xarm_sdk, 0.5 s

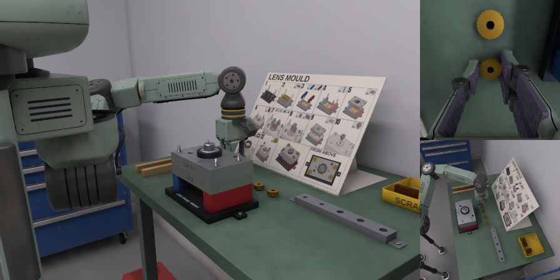R 647 100 872, 0 0 -100, -100 5 0, 26. Base. Camera 76 -605 1188, 56 79 -24, 81 -58 -4
arm.set_servo_cartesian([647.1, 100.1, 871.6, 179.7, 0.1, -93.1])
arm.set_gripper_position(185)
base.move(0.0, 0.0, 0.0)

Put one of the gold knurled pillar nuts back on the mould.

arm.set_servo_cartesian([645.7, 100.0, 892.6, 179.7, 0.1, -89.1])
arm.set_gripper_position(130)
base.move(0.0, 0.2, 0.0)
